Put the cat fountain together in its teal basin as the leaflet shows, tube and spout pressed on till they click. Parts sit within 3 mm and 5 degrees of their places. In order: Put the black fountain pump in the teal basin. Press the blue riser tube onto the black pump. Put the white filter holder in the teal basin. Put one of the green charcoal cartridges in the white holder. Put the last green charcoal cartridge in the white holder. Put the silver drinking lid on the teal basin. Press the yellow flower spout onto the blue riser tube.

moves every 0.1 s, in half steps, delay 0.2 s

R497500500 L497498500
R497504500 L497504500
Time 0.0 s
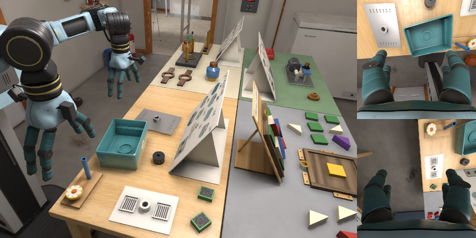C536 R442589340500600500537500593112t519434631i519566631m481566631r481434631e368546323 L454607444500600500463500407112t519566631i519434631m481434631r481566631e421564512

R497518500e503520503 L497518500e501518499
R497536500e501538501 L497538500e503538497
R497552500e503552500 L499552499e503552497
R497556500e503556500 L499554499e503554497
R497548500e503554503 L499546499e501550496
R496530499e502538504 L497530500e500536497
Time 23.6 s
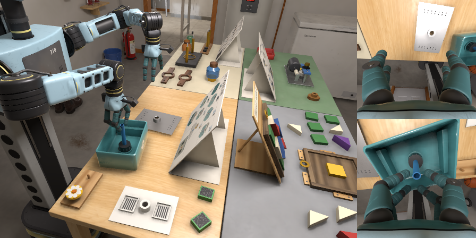C536 R447640431500600496463497407037t518475631i519527631m481515630r481476630e413573366 L476618499499600500476500403112t519566631i519434631m481434631r481566631e434575562

R549480371503492500500m500508500
R553510358501492501500
R554532354501492501500r500499500
R554546354500492500500e466530460
R554556356500492500500e473528470
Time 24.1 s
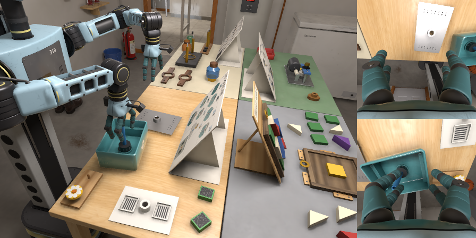C536 R456634409499600499468499405058t518463631i519537631m481536631r481464631e404573355 L476618499500600500476500403112t519566631i519434631m481434631r481566631e434575562

R551564359500492500500
R550568361500492500500
R548568369501492499500
R544566380500492497500
R536556402500494497500
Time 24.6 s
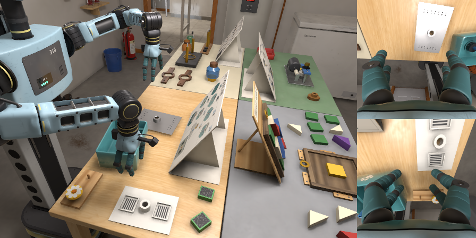C536 R467645381498600500473500404058t518463631i519537631m481537631r481463631e399579349 L476618499500600500476500403112t519566631i519434631m481434631r481566631e434575562

R526546425499494499500
R515530454
hold
hold
hold
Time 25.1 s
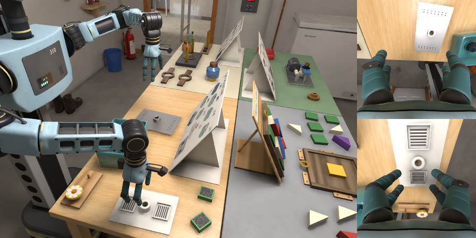C536 R473655364498600501477501403058t518463631i519537631m481537631r481463631e400585349 L476618499500600500476500403112t519566631i519434631m481434631r481566631e434575562

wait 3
R499498501
hold
hold
R500518500t500505500i500495500m500495500r500505500
R500538500499500499500
R499558499t500505500i500495500m500495500r500505500
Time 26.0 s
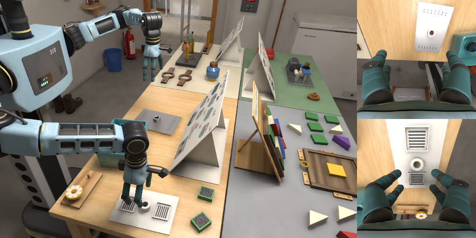C536 R474655364499600500477500403058t518463631i519537631m481537631r481463631e400585349 L476618499500600500476500403112t519566631i519434631m481434631r481566631e434575562

R499566499500500497500t500505500i500495500m500495500r500505500
R499558499t500505500i500495500m500495500r500505500
R497544500t500504500i500495500m500495500r500505500
R499526501t500504500i500495500m500495500r500505500
Rt500504500i500495500m500495500r500506500
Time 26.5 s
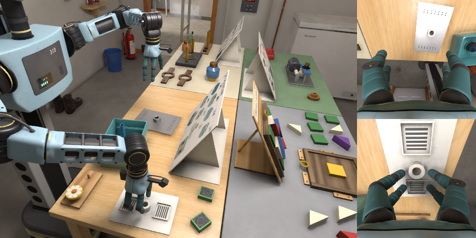C536 R474666364499600500477500403042t518471631i519529631m481529631r481471631e402590350 L476618499500600500476500403112t519566631i519434631m481434631r481566631e434575562

Rt500504500i500495500m500495500r500506500
Rt500504500i500495500m500495500r500506500
Rt500504500i500499500m500495500r500506500
Rt500504501m500495500r500506500
Rt500499500i500501500m500495500r500506500
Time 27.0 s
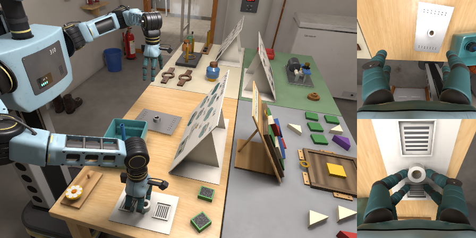C536 R474669364500600500477500403031t518477631i519524631m481522631r481478631e402591351 L476618499500600500476500403112t519566631i519434631m481434631r481566631e434575562

Rt500501500i500498500m500497500r500502500
Rt500508497i500486496m500490496r500509496
Rt500515495i500476492m500480491r500520491
R497496500t500520492i500470487m500475487r500526486
R496474502500502500500m500482490r500519489
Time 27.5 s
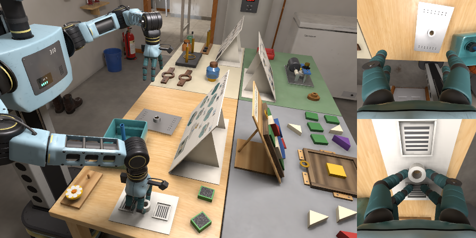C536 R474669364500600500477500403028t518479631i519523631m481514630r481487630e402591351 L476618499500600500476500403112t519566631i519434631m481434631r481566631e434575562

R492446503500508500500t500520492i500470486m500485492r500515491
R483412512500520500500r500515492
R471390522500534500500e478448482
R459384535500552500500
R451392547499568501500
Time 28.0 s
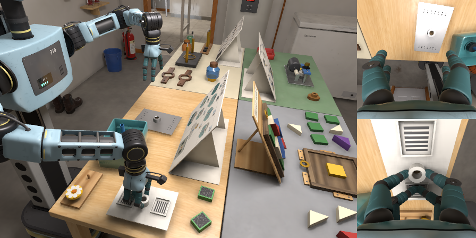C536 R473660365500600500471500404026t518480630i519522631m481506626r481495626e400588349 L476618499500600500476500403112t519566631i519434631m481434631r481566631e434575562

R446408559500580503500
R444422563500586503500
R443436567500590503500
R443446570500590503500
R445454571501592501500
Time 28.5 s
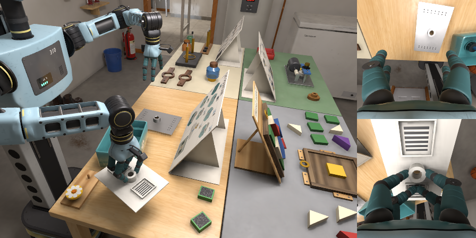C536 R463641375500600500430500429026t518480630i519522631m481506627r481495627e394579345 L476618499499600500476500403112t519566631i519434631m481434631r481566631e434575562

R447460571501590501500e493474502
R450468568501588501500e500476506
R456474565501580501500e503476508
R462480555501568501500
R470486544500552503500
